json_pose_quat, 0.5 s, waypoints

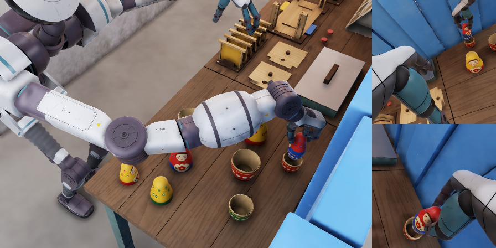R 990 176 173, 1 0 -100, 83 56 1, 22, tips 22 27 154, 23 84 155, 9 56 79. L 614 426 341, 0 0 -100, -100 0 0, 119, tips 21 13 152, 30 -130 154, 6 -130 154. Camera 1009 -664 1135, -31 57 -77, 88 48 0
{"right": {"position": [0.990, 0.176, 0.173], "rotation": [0.001, 0.467, 0.884, 0.003], "gripper": 0.022, "thumb": [0.022, 0.027, 0.154], "index": [0.023, 0.084, 0.155], "middle": [0.009, 0.056, 0.079]}, "left": {"position": [0.614, 0.426, 0.341], "rotation": [0.000, 0.707, -0.707, 0.000], "gripper": 0.119, "thumb": [0.021, 0.013, 0.152], "index": [0.030, -0.130, 0.154], "middle": [0.006, -0.130, 0.154]}}

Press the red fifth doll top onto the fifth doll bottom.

{"right": {"position": [0.991, 0.177, 0.134], "rotation": [0.000, 0.467, 0.884, -0.006], "gripper": 0.007, "thumb": [0.022, 0.036, 0.152], "index": [0.024, 0.076, 0.153]}}
